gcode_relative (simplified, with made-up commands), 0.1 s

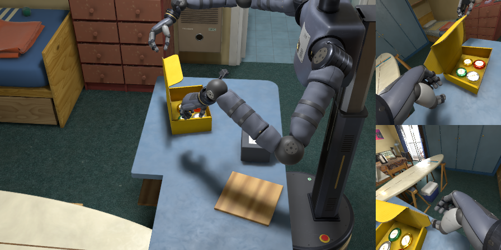R 681 -216 229, -12 66 -74, 99 15 -3, 22, tips 15 28 124, 21 65 125, 4 66 126, -12 66 122, -27 68 109. L 525 177 173, -8 -24 -97, -90 43 -3, 23, tips 15 -28 125, 21 -65 126, 4 -66 125, -12 -66 122, -28 -68 109. Base. Camera 504 1546 1236, 3 -77 -63, -100 -2 -2

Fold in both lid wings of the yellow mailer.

T1 G91 G1 X0.0 Y0.0 Z0.0 A0.0 B0.0 C0.0 S21.4
T2 G91 G1 X5.7 Y3.6 Z6.8 A-2.2 B1.1 C3.3 S22.3
